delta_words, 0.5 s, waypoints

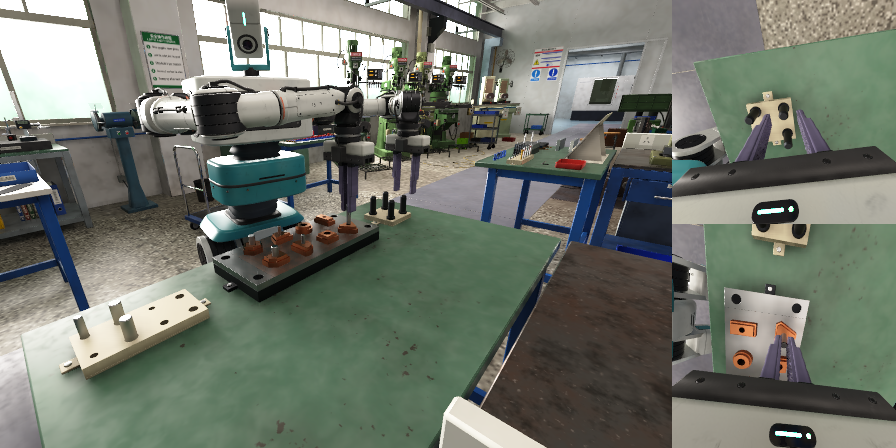R 27 256 784, 0 100 -1, 73 -1 -68, 10. L 216 264 986, 0 100 0, 73 0 -68, 48. Base. Camera 1184, -1 36 93, 100 2 0

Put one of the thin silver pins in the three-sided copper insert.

R down 28 tipaway 0 close 10 L right 0 tipaway 0 B499500500
